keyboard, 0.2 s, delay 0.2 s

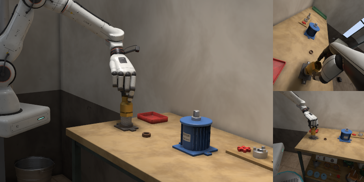R -37 436 2028, -1 100 0, 35 0 -94, 34, tips 21 28 176, 21 105 178, 9 61 105, -14 58 92, -31 55 85. Base. Camera 585, 0 20 98, 100 -2 0

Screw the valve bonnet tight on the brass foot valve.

> f1 q20 x1
